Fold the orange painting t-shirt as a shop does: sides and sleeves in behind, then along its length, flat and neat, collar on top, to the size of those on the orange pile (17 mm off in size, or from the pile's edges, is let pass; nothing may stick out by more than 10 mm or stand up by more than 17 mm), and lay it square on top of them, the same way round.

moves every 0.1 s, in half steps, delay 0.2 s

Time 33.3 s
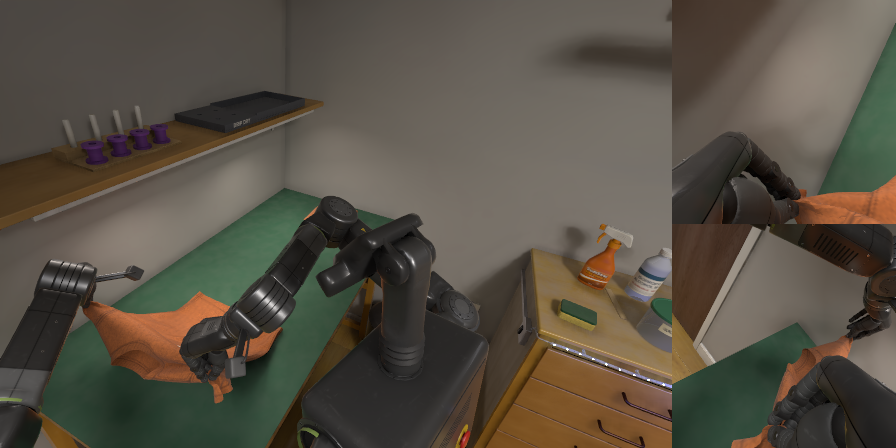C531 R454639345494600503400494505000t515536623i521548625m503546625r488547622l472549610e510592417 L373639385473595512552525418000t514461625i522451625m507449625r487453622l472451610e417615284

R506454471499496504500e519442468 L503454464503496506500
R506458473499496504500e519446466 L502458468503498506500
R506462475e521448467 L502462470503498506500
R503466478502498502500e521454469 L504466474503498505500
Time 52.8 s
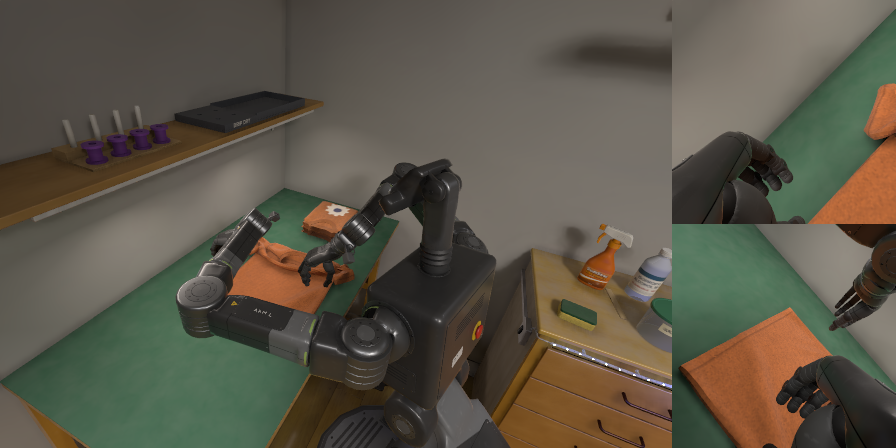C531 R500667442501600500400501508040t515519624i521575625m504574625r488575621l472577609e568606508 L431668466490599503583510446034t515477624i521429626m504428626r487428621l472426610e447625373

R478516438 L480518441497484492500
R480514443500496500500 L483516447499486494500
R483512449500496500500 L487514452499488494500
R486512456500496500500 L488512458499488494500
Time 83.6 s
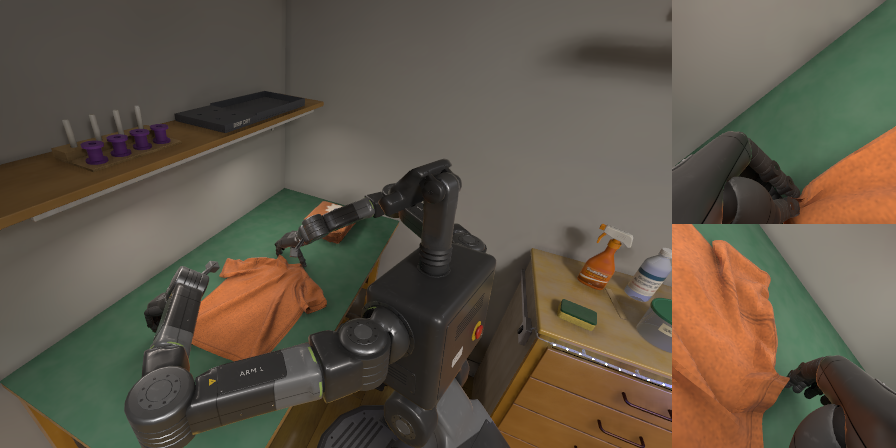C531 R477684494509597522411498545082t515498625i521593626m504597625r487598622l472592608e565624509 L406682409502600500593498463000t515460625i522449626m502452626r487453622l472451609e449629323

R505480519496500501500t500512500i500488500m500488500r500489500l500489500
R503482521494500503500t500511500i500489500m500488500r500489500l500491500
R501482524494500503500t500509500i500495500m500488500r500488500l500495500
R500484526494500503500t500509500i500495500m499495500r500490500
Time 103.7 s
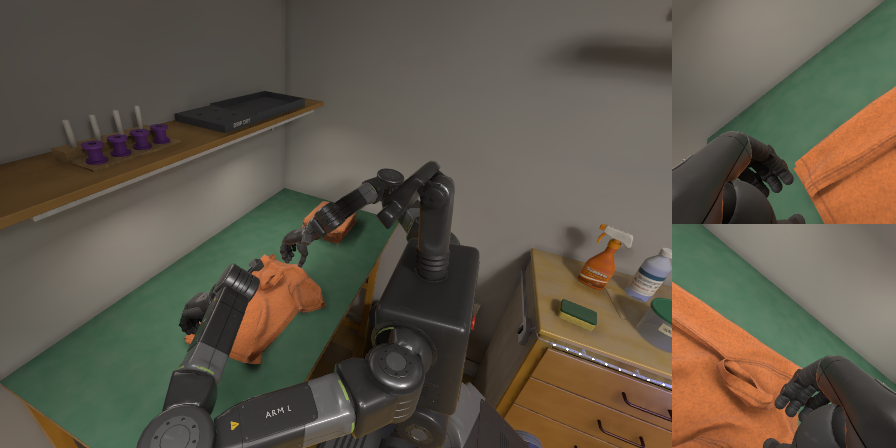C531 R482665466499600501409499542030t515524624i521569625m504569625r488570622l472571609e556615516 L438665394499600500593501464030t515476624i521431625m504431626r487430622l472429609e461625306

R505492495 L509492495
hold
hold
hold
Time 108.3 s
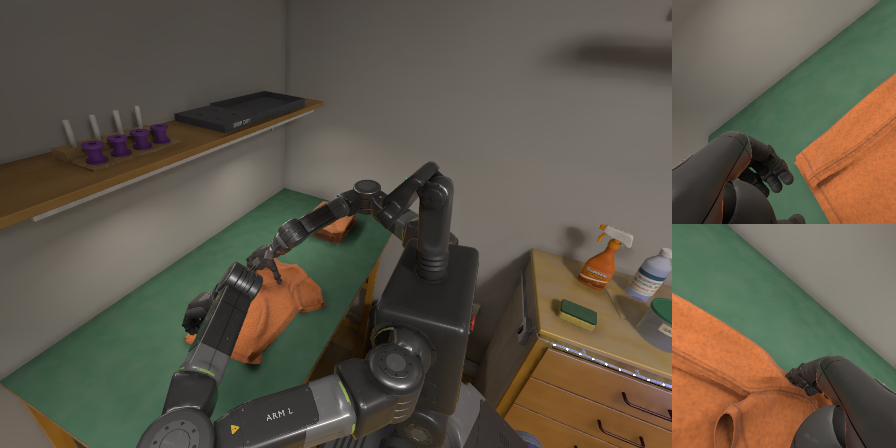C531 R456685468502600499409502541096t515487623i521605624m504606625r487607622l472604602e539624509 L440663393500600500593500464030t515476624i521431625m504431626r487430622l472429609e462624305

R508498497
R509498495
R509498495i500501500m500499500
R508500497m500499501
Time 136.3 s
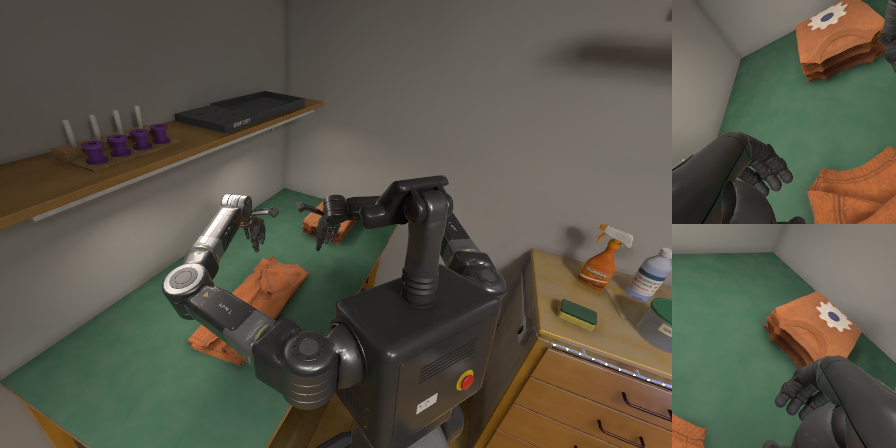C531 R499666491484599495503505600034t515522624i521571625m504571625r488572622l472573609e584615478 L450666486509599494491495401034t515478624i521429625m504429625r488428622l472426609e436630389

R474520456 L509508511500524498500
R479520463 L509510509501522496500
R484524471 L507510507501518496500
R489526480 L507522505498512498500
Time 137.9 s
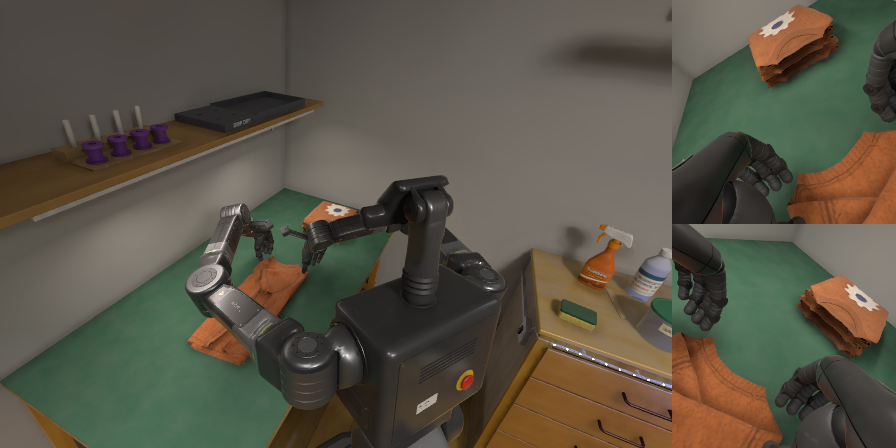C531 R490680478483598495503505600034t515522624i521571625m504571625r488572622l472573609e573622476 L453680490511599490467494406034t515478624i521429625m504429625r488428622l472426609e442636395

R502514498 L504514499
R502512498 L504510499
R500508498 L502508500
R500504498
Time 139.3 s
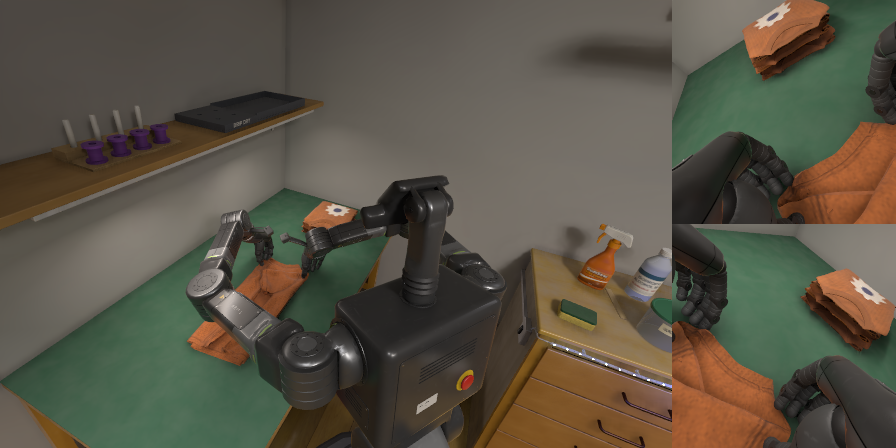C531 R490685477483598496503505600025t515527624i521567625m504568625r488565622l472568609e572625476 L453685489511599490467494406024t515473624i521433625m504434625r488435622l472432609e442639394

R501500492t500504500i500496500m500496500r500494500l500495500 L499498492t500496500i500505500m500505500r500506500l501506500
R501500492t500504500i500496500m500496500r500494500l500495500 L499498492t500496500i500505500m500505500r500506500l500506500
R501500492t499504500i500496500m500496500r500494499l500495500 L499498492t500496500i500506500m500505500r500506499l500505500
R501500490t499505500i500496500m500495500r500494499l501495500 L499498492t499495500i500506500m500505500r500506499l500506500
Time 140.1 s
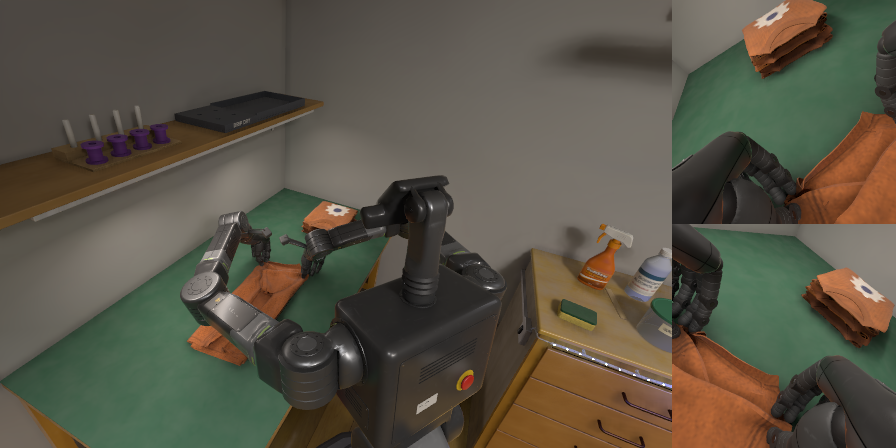C531 R490685475483598496504505600008t516536625i521558625m504562626r488550622l473555609e571625476 L452685487511599490467494406004t515464625i521444627m504446626r487450622l472447610e440639392

Rt499507500i499494500m500493499 Lt500492500
Rt499507499i500494499m500492498 Lt501489496i499508497m500505497
Rt500508499i500492498m500492499 Lt503473488i497516493m501509495
Rt499504499i500495499m500493499 Lt505460478i496524489m502513493
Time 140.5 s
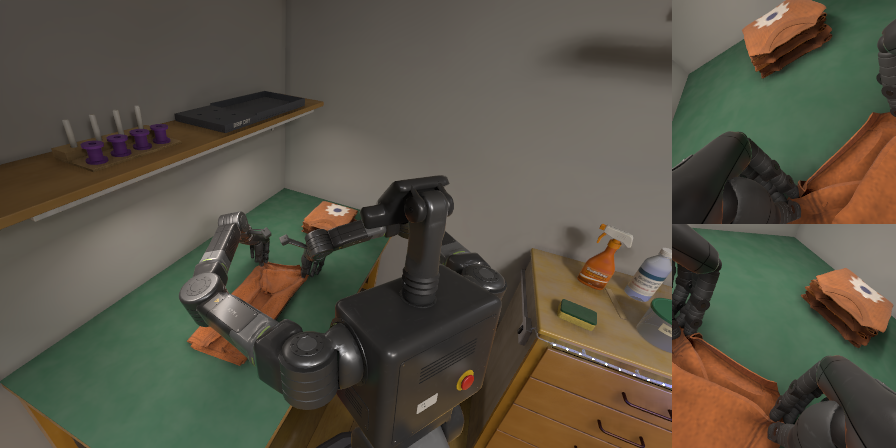C531 R490684475483598496504505600002t515540626i521554627m504559627r488547622l472550609e571624476 L452685487511599490467494406000t515462626i522448626m504450627r487453622l472451610e440639392

Rm501493499 Lt506456475i498526487m502513493
Rt499504498m501492499
Rt499507498i499495499m500497499 Lt506458476
Rt501524492i498488496m500495497
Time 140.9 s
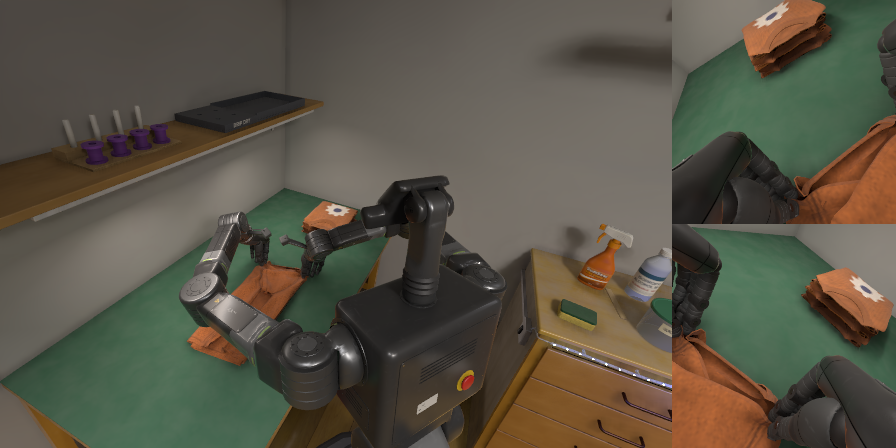C531 R490685475483598496504505600000t516539626i522552626m504553626r488547622l472549609e571625476 L452685486511599490467494406000t515459625i522448626m502452625r487453622l472451610e440639392

Rt504539483i497480491m501491494
Rt506548474i497474487m501488493
hold
Rt508536478 Lm503512493
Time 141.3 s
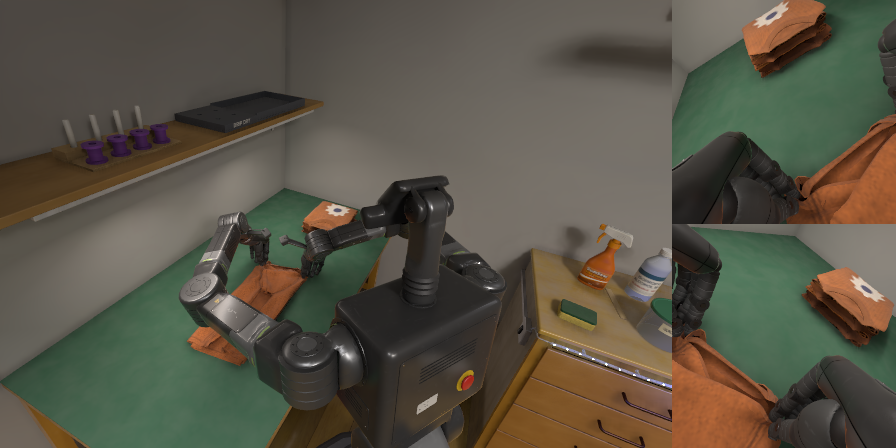C531 R489685474483598496503505600000t514548624i522551626m504551625r488547622l472549609e571625476 L452685486511599490467494406000t515459625i522449626m502452626r487453622l472451610e440639392

R500496498t508531480 L502494498
R501488496 L503486496
R501482494 L501480496
R501476492t508530481 L499476494
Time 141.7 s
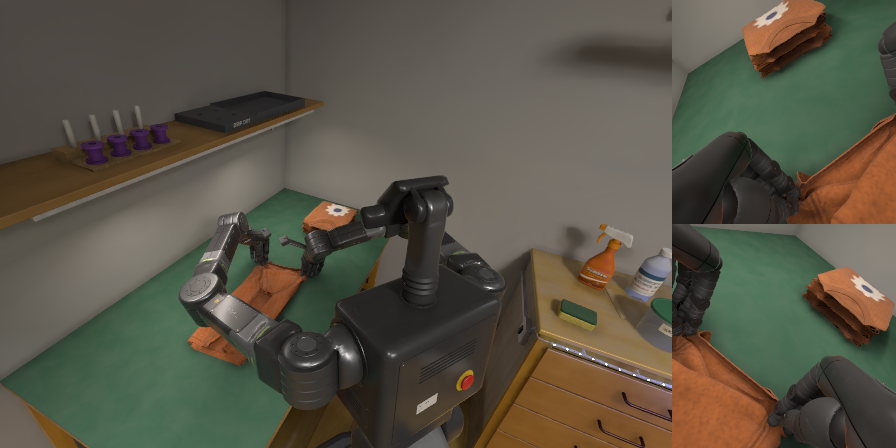C531 R489685474483598495503505600000t513556621i522548625m501550625r488547621l472549609e571624476 L452685486511599490467494406000t515459625i522449626m503452626r487453622l472451610e439639391

R499472490 L497474492
R497470490 L498470488
R496472485 L496470483
R495472481 L495470481e486484484
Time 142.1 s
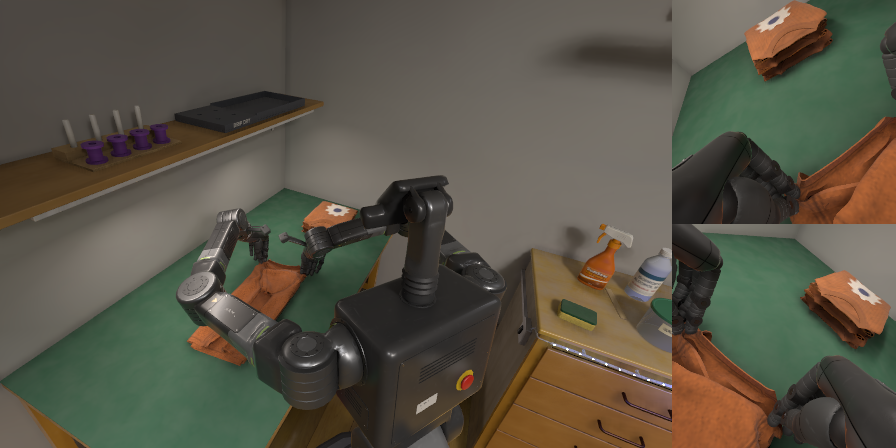C531 R489680473483598495503505600000t513557621i522548625m502549624r488547621l472549609e571622476 L451680485511599490467494406000t515459625i522449626m503452626r487453622l472451610e438637390

R495476477 L493476477
R495480475 L493480475
R493484475t502486504i499502501m502502501r500504500l500504500 L492484473
R492486473 L491484475
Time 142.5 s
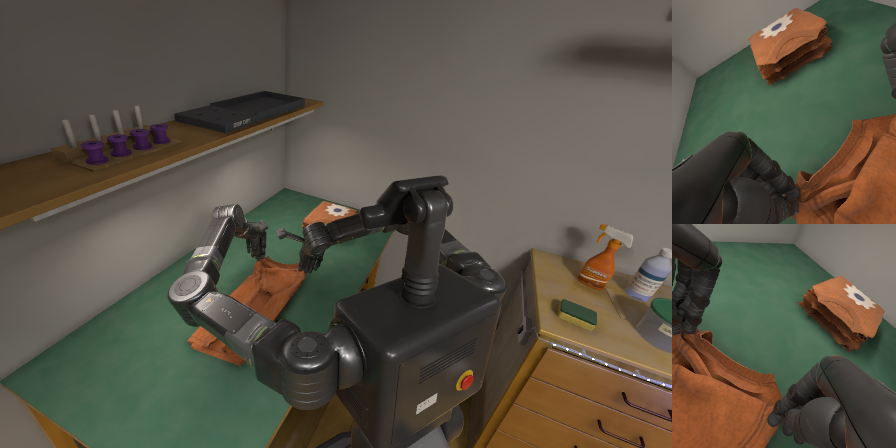C531 R488676470483598495504505600000t513557621i522548625m502549624r488547621l472549609e569620475 L450675482511599490467494406000t515459625i522449626m503452626r487453622l472451610e435635387

R492488473l500503500 L491486475
R494490473t502495501i499496498m501500499 L493488475
R495492477t501497500i500496499 L493492475
R495494479t500494500i500498499m500501500 L495496477
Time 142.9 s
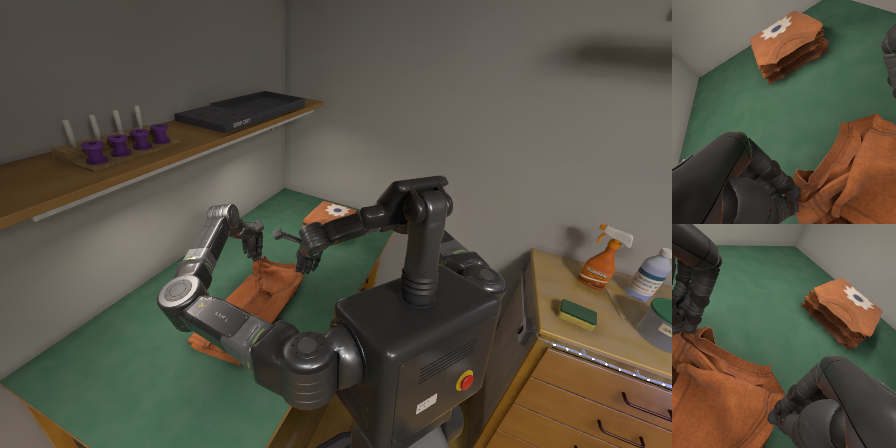C531 R486673464483598495503505600000t514553621i522551626m503550625r488551621l472553609e564618473 L447673476511599490467494406000t515459625i522449626m503452626r487453622l472451610e431634381

R496496483t500493501i501500500m500501501 L498496484
Rt499493501
hold
Rt498494501i501502501m499502501
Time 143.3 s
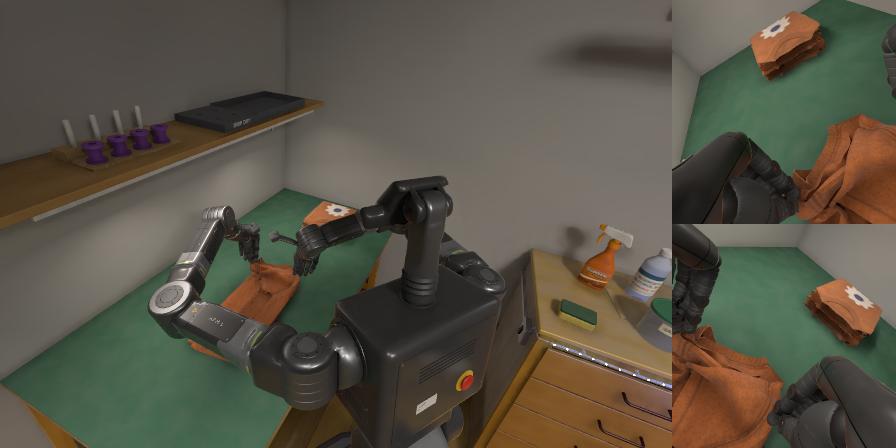C531 R484672460483598496503505600000t514552620i523548625m503549624r488551621l472553609e562618472 L446672472511599490467494406000t515459625i522449626m503452626r487453622l472451610e430634378

hold
Rt497494501i502503501
Rt497494501
Ri502504501
R504498501t497494501m500503502
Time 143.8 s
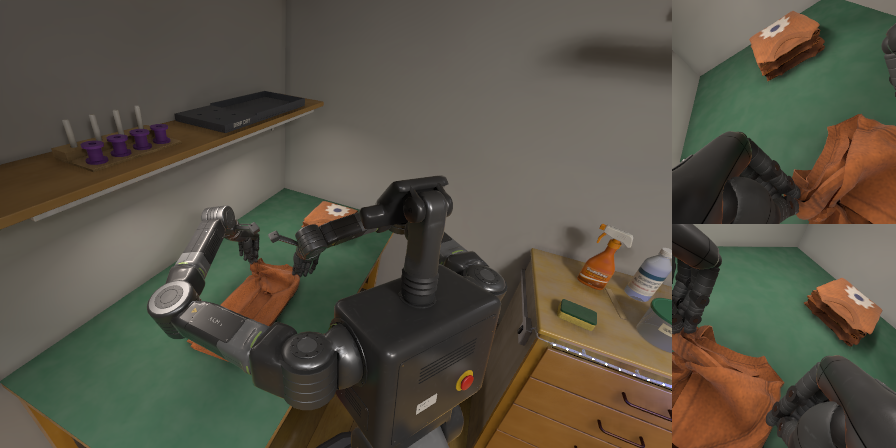C531 R485672460483598495503505600000t514550619i524547625m503548624r488551621l472553609e562618472 L446672472511599490467494406000t515459625i522449626m503452626r487453622l472451610e430634378

Rt496494501
hold
Rt496494501i503506502
hold
L504498501
R503496505t495495501 L505498507
R507496509 L507500511
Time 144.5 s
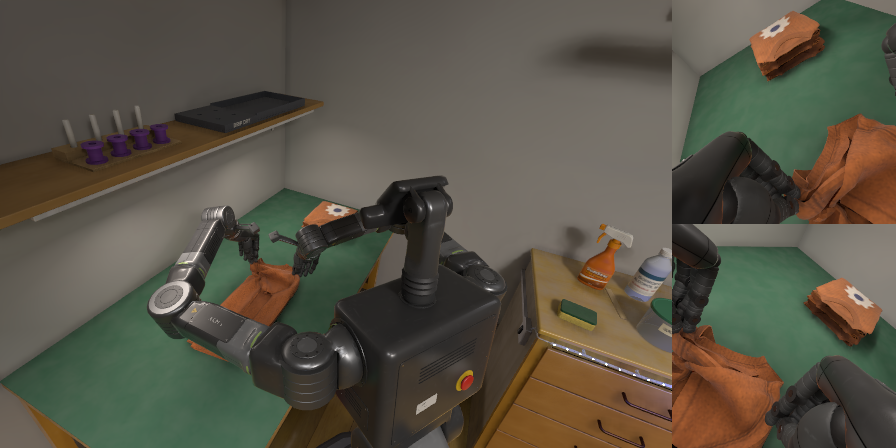C531 R485672460483598495503505600000t514549618i526551626m503548624r488551621l472553609e563618472 L446672472511599490467494406000t515459625i522449626m503452626r487453622l472451610e430634379

R508496513i498499500 L510500516
R510496514i497498499 L511502520
R510496516i497498499 L511502522
R510496518 L509504521
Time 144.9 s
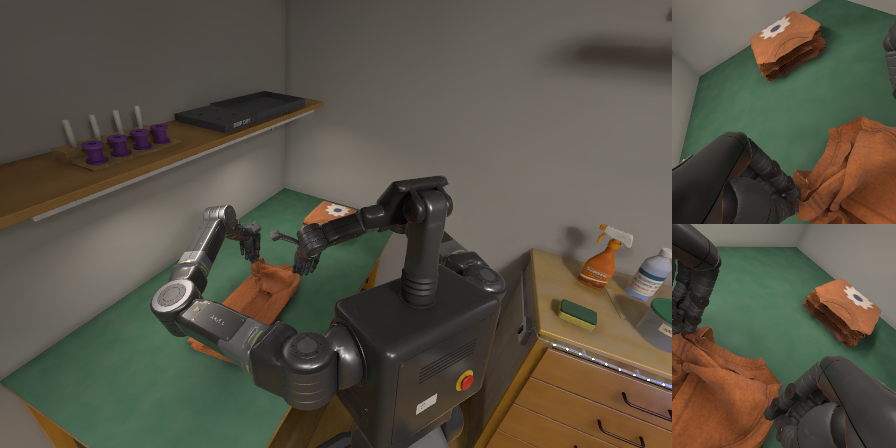C531 R486672462483598495503505600000t514548618i526552626m503548625r488551621l472553609e564618473 L447672475511599490467494406000t515459625i522449626m503452626r487453622l472451610e432635382

R509496519i499498500m500502501 L511504524
R511496522 L511506524
R511498522 L513508524
R511500522 L511510524
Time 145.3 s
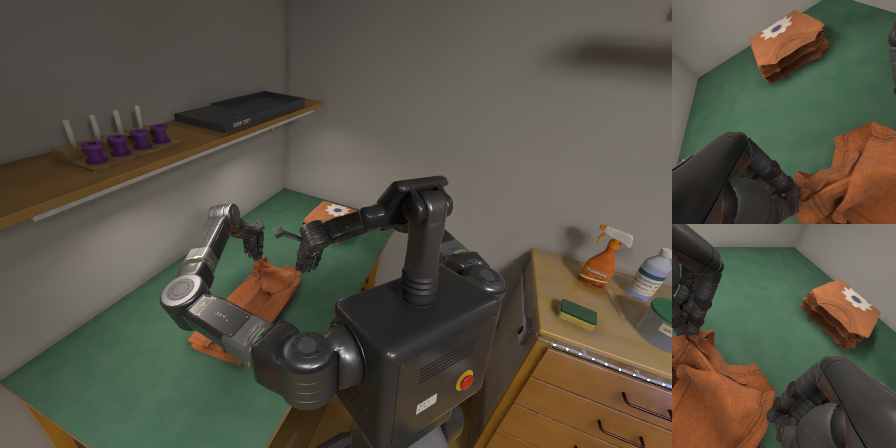C531 R487672465483598495503505600000t514547618i524552626m503548625r488551621l472553609e567618474 L449674479511599490467494406000t515459625i522449626m503452626r487453622l472451610e434635385

R511500520 L511512524
R512500518 L511514524
R512502518m500502500 L509516519
R510502518 L510516516
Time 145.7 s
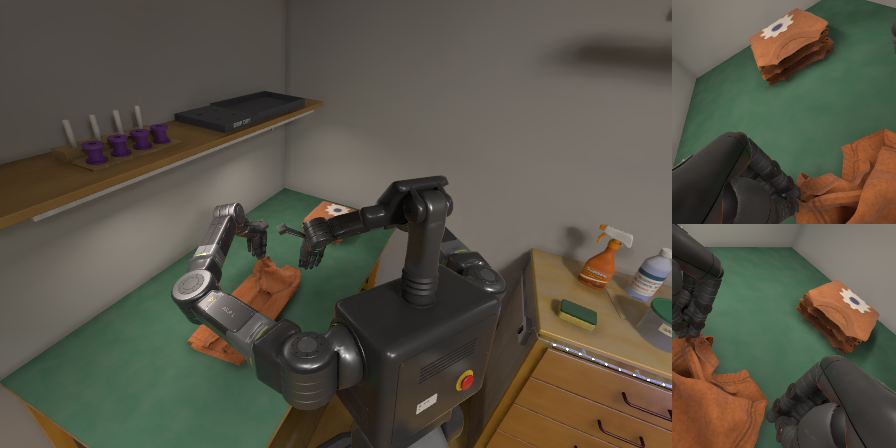C531 R489672470483598495503505600000t514547618i524552626m503548625r488551621l472553609e571618475 L451677485511599490467494406000t515459625i522449626m503452626r487453622l472451610e438636391

R508502517 L506514513
R508500515 L507516511
R508500513 L505514509
R507500511 L505512505
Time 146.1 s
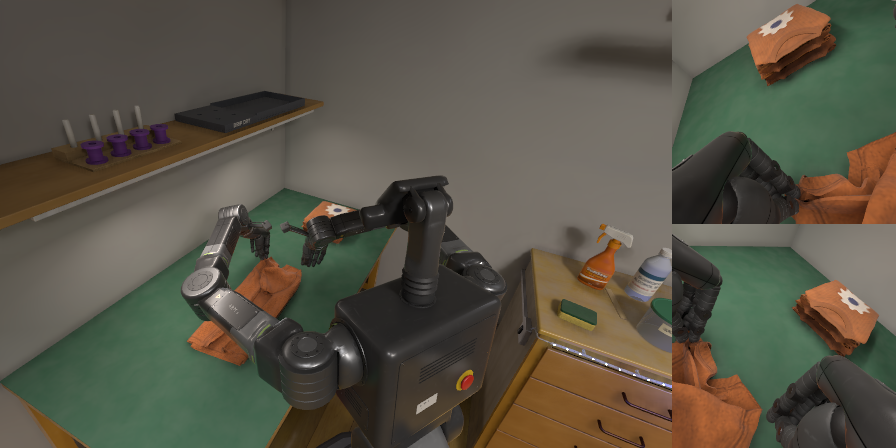C531 R491673474483598495503505600000t514547618i524552626m503549624r488551621l472553609e573618476 L452680489511599490467494406000t515459625i522449626m503452626r487453622l472451610e441637394

Rt495486503i500501500m500502501 L504506503
Rt495487503
Ri499500500
Rt499494501
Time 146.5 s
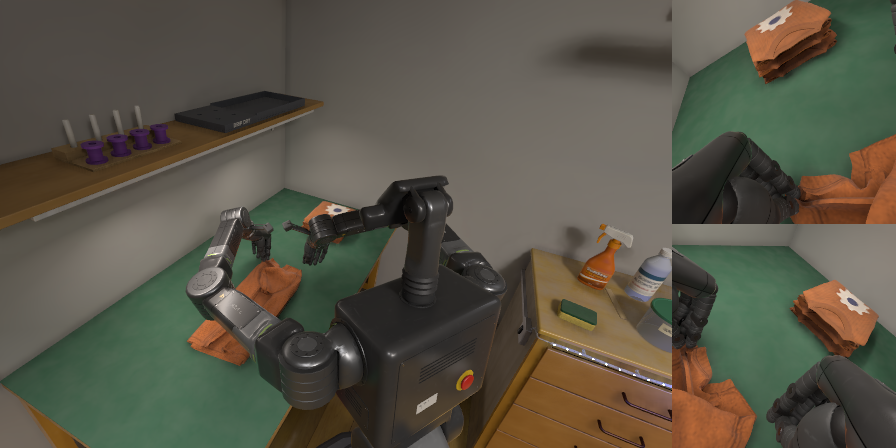C531 R492673476483598495503505600000t513542619i524552626m503550625r488551621l472553609e574618477 L453683490511599490467494406000t515459625i522449626m503452626r487453622l472451610e442638395

Rt502497501i499499500
Rt503498502
Rt502496502i500512501m500512500r500508499l500508500 Lt505464480i496522489m502509494r500498500l500499500
Rt502494501i500515501r500513500l500514500 L502498502t502483492i498507496m501498498r500492501l499493500
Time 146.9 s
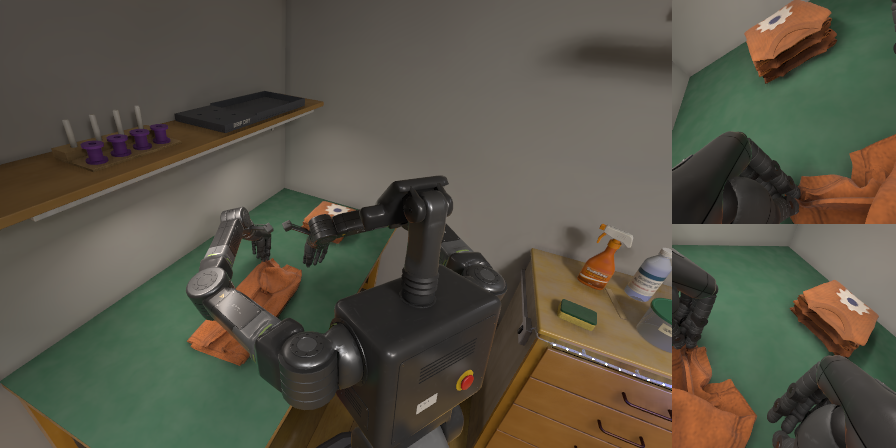C531 R491673476483598495503505600003t510533621i523552626m503551625r488551621l472553609e574618477 L453683490511599490467494406000t515459625i522449626m503452626r487453622l472451610e442638395

Rm500513500r500511500l500511500 L503500505t500507498i499489500m501490498r499479502l499483500
Rt501497501i499506499r500509501l500508500 L507500507t500517500i499484500m501485500r500484500l500481500
Rt501499501l500504500 L509500509t500520501i499483499m501484500
L509500509t500513501i499491499r501495499l501493499
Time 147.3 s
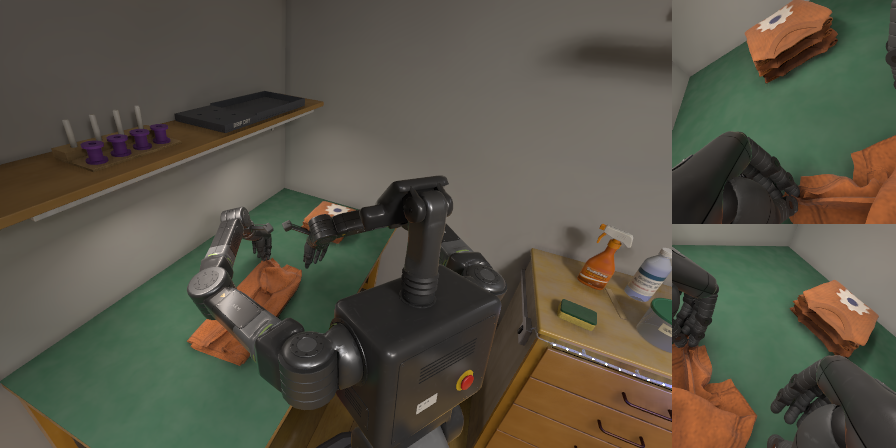C531 R491673476483598495503505600022t513527623i523566627m503564625r488563621l472565609e574618477 L453683491511599490467494406001t515460623i522443626m504445624r487439623l471439610e443638396

Rm501501500 L509498507t500504500i500498499m500495500
Rt501500500 L509498509i500501500
Ri499500499 L510498512t500499500
L512500514
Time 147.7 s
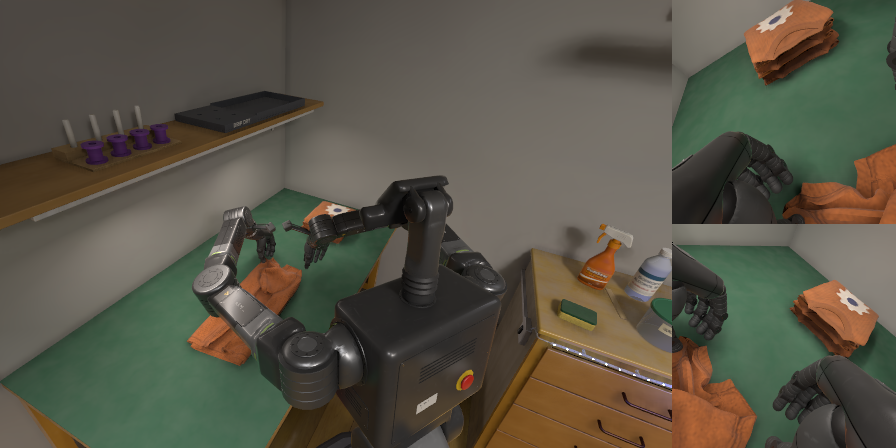C531 R491673476483598495503505600024t514527624i522566626m504566625r488566622l472568609e574618477 L454683493511599490467494406030t515476624i521431625m504431625r488432622l472429609e446638399

L512500514
L514498514
L514498516
L514496516
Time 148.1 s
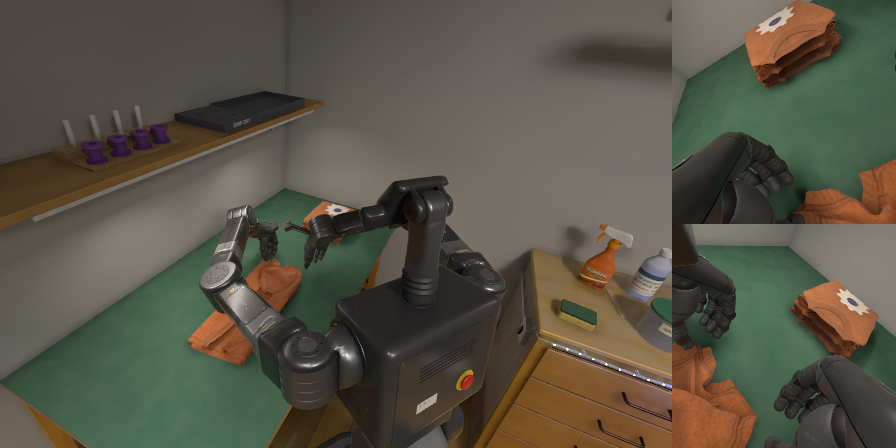C531 R491673476483598495503505600025t514527624i521566625m504567625r488566622l472568609e574618477 L456684496511599490467494406029t515475624i521431625m504431625r488431622l472429609e449637402

L510488514
L504474513
L497460508
L488452498
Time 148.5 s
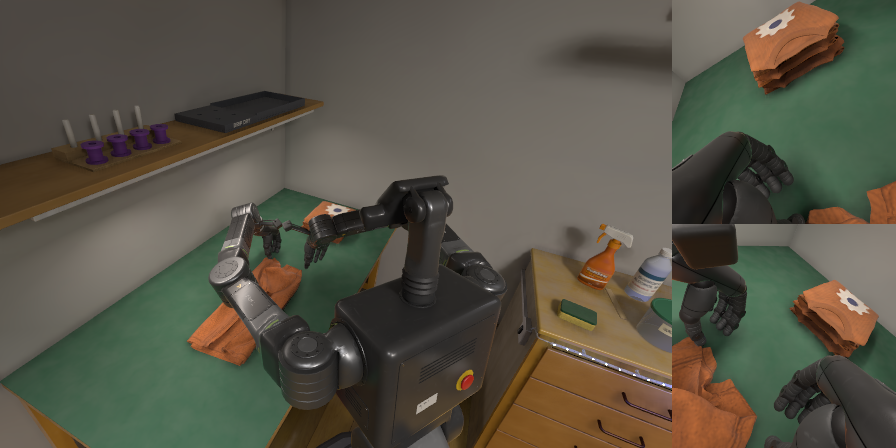C531 R492673476483598495503505600025t514527624i521566625m504567625r488566622l472568609e574618477 L458683499511599490467494406029t515475624i521431625m504431625r488431622l472429609e453636405

L478446487e489468492
L465444473
L459452462502500500500
L462464454
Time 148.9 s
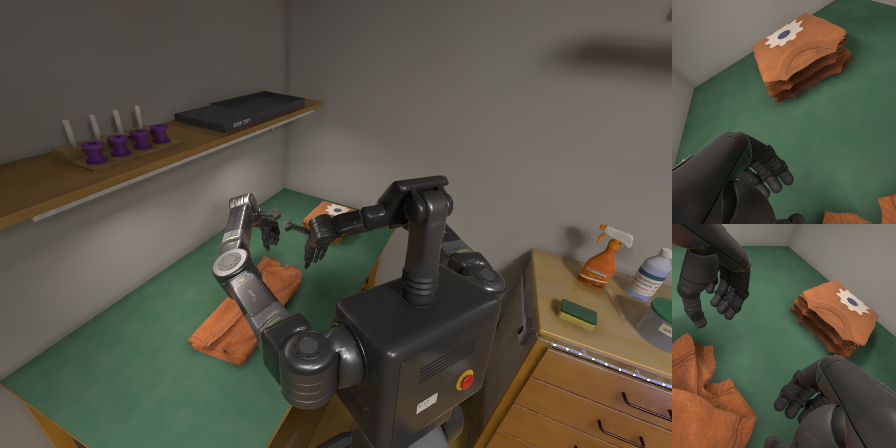C531 R492673476483598495503505600025t514527624i521566625m504567625r488566622l472568609e574618477 L455673499511599490467494406029t515475624i521431625m504431625r488431622l472429609e451629405

L465476449502500502500
L467482445502498502500
L466486441502498502500
L467488437504498503500
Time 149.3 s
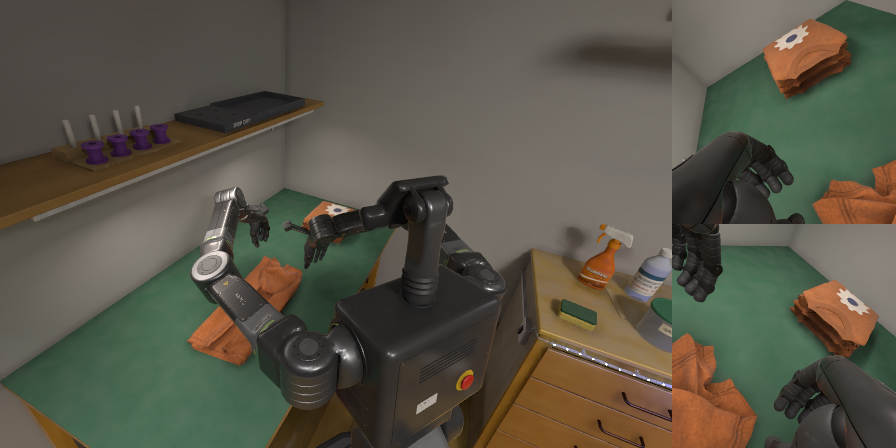C531 R491673476483598495503505600025t514527624i521566625m504567625r488566622l472568609e574618477 L447667490510599492468495406029t515475624i521431625m504431625r488431622l472429609e440629395

R498498502500502498500 L467490435e455504433
R491498505501504496500 L467490431504500503500
R485498508499508494500 L467490431
R481498509499512494500 L470492427502498502500
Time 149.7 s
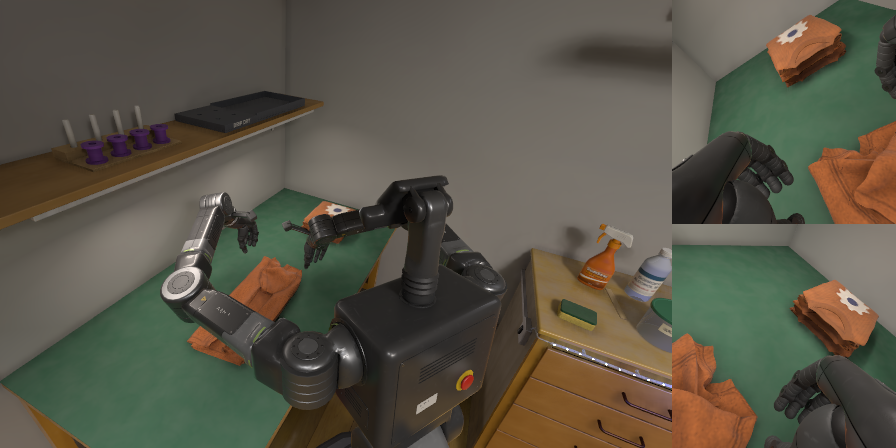C531 R491673476483599495504505600025t514527624i521566625m504567625r488566622l472568609e574618477 L441665479508599494469497405029t515475624i521431625m504431625r488431622l472429609e433630384

R478498513501514492500 L472494427502498502500
R476498513501514492500 L474494426
R476498513499516490500 L478494428502500500500
R476498511499516490500 L481496431502500502500
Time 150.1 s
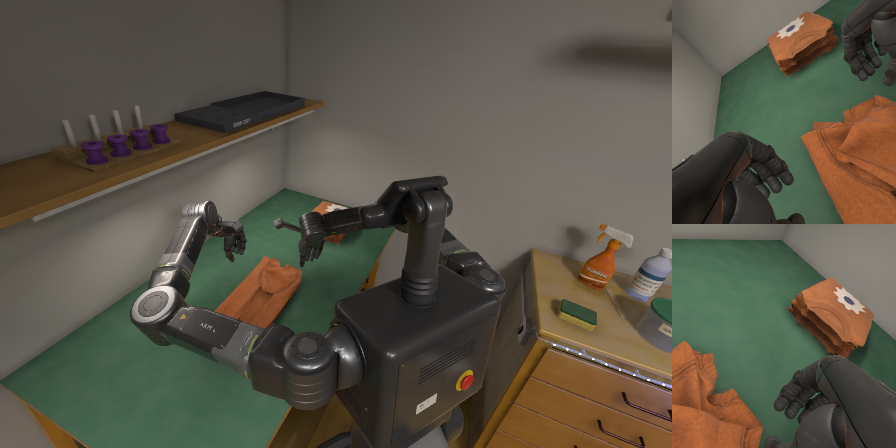C531 R487673479489599496513505599025t514527624i521566625m504567625r488566622l472568609e565618473 L433664463506600496470498405029t515475624i521431625m504431625r488431622l472429609e424632365

R476498511501516490500 L485496437502500502500
R476498511501514490500 L488498442502500502500e490496442
R479502509501512492500 L494498459e494494457
R481510505501510494500 L497496479
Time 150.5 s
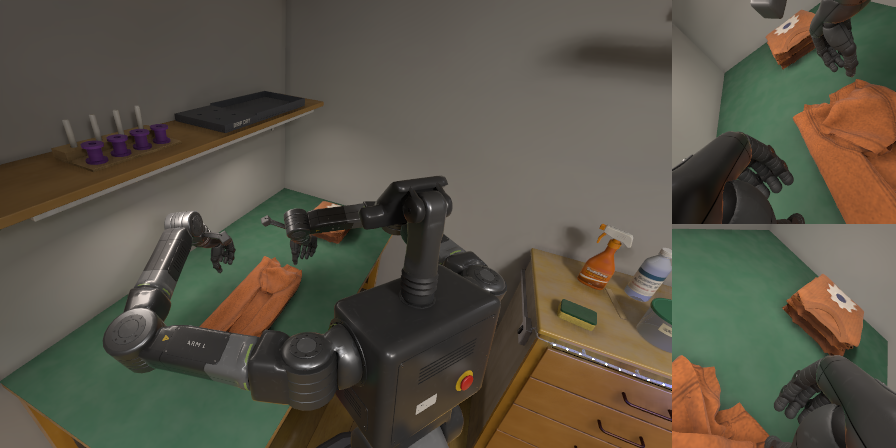C531 R481673481496600497524504597025t514527624i521566625m504567625r488566622l472568609e555618468 L429663450505600498470500405029t515475624i521431625m504431625r488431622l472429609e421632352

R485518504
R488528502500502500500 L504498501
R492526501
hold
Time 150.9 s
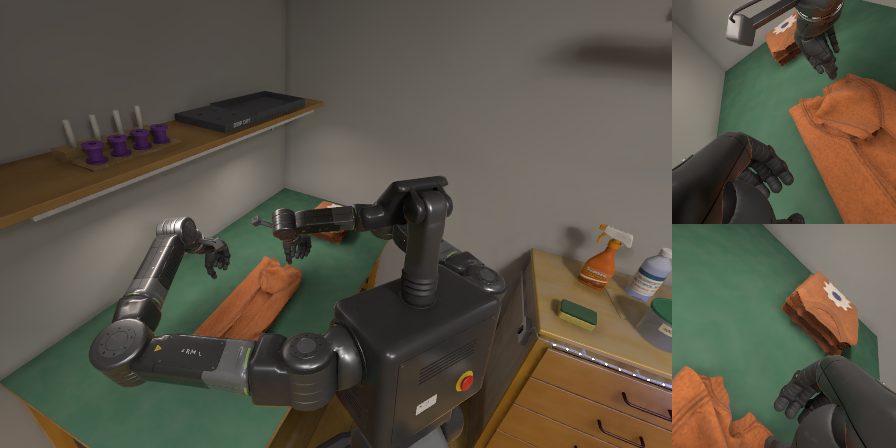C531 R478675483500600497530503595025t514527624i521566625m504567625r488566622l472568609e550619465 L427663446505600498470500405029t515475624i521431625m504431625r488431622l472429609e420632349

hold
hold
hold
R504510501
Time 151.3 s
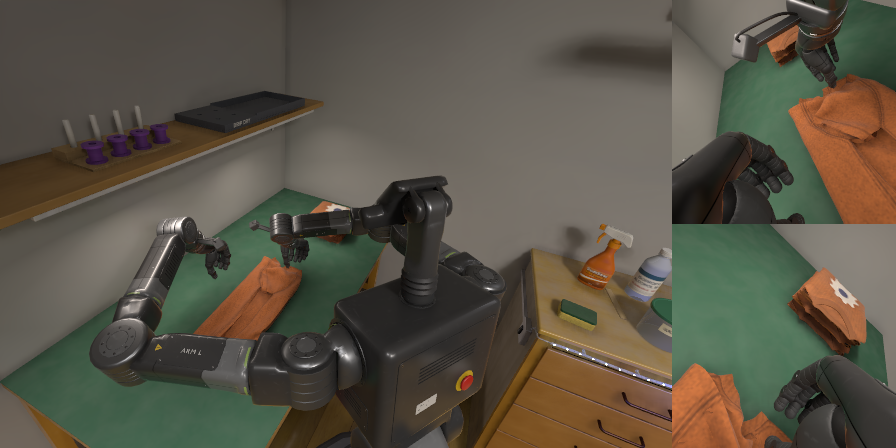C531 R476679483499600497530503595025t514527624i521566625m504567625r488566622l472568609e548621464 L428663446505600498470500405029t515475624i521431625m504431625r488431622l472429609e420632349

R504520501502500500500e496524499
R504524501502500498500e496530497
R504518501502500498500e496526497
R504514501504500501500e496516497
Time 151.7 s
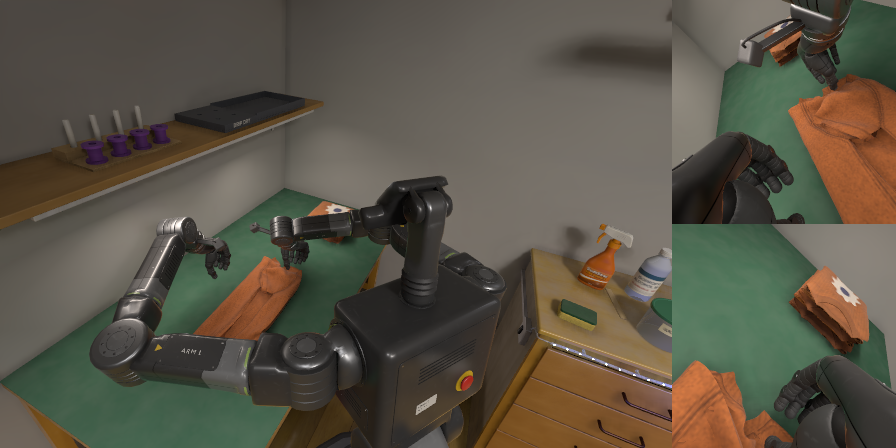C531 R476682483499600498530502595025t514527624i521566625m504567625r488566622l472568609e548623464 L428664446505600498470500405029t515475624i521431625m504431625r488431622l472429609e420632349

R504512499504500501500e496512497
R504506499
R502504498502500498500
Rt500500501
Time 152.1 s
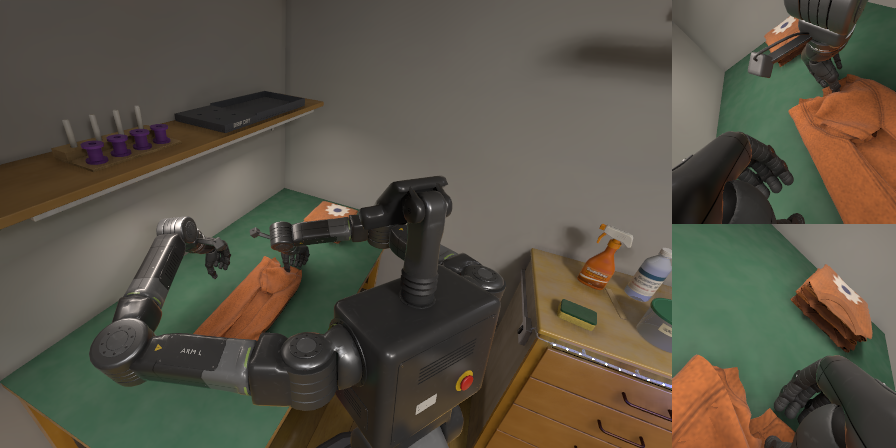C531 R477685483500600500530500595024t515527624i521566625m504567625r488566622l472568609e548627464 L428663446505600498470500405029t515475624i521431625m504431625r488431622l472429609e420632349

hold
Rt501500501
R504502501
hold
Rt501506500i500496500m500495500r500495500l500495500
R502502498
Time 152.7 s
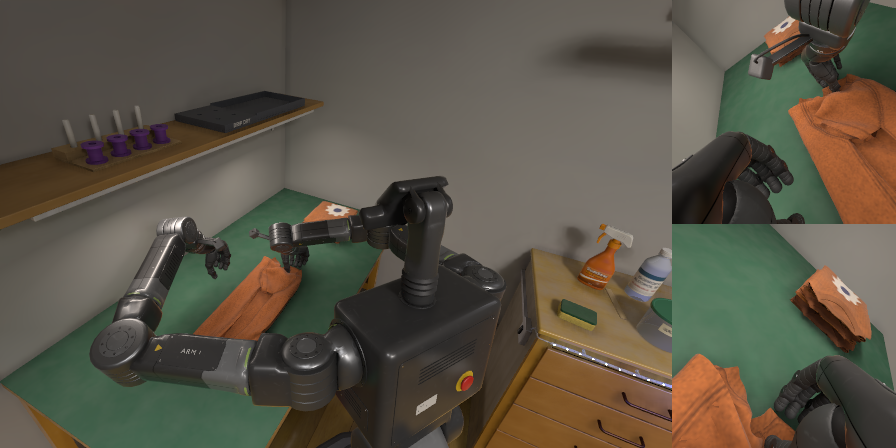C531 R477685483501600501530499595024t515527625i521566625m504567625r488566622l472568609e548627464 L428664446505600498470500405029t515475624i521431625m504431625r488431622l472429609e420632349

R503502496t500506500i500496500m500495500r500494500l500495500
Rt500507499i500496500m500495500r500494500l500495500
R503504496t500507499i500496500m500495500r500494500l500495500
Rt501507499i500496500m500495500r500494500l500495500
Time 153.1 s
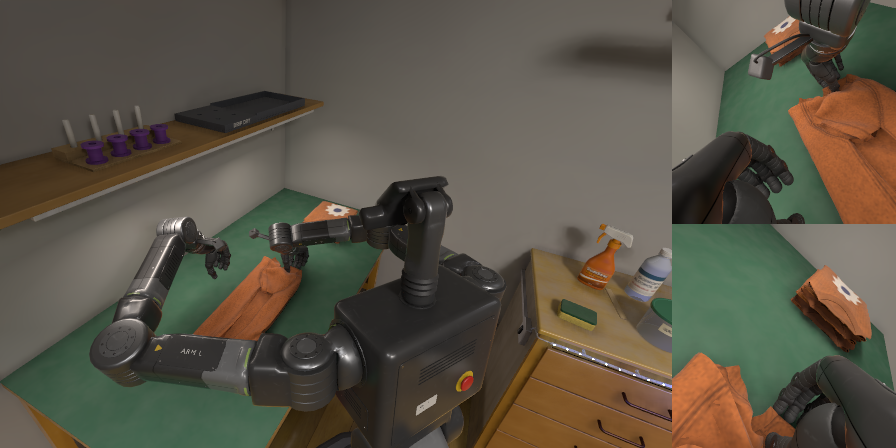C531 R476685483500600501530499596015t514531625i521561625m504561625r488560622l472562609e548627463 L428664446505600498470500405029t515475624i521431625m504431625r488431622l472429609e420632349

R505502497t501501500i500496500m500495500r500494500l500494500
R504502499i500496500m500495500r500494500l500494500
R502502498i500496500m500495500r500494500l501494500
R503502496i500495500m500495500r500495499l501494500
